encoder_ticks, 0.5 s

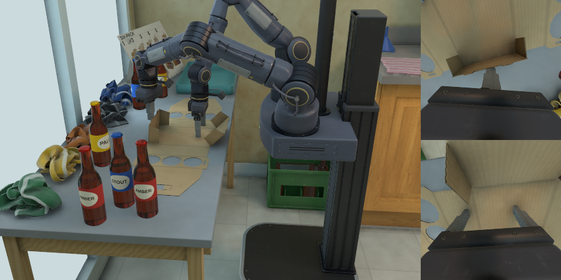R joints -26 54 -7 108 -28 28 49, 408 -46 14, 0 0 -100, 4 100 0, 100. L joints -9 69 24 60 -45 68 21, 591 3 79, 1 0 -100, 37 93 0, 0. Torso joints 533. Base. Camera 177 1523 719, 11 -90 -43, -99 -12 -1
1747,2664,1964,3277,1735,2369,2609,100,1947,2830,2318,2730,1535,2823,2283,0,533,0,0,2048

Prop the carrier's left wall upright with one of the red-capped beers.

1751,2675,1962,3276,1733,2357,2609,100,1982,2681,2323,2836,1560,2825,2295,0,532,0,0,2048
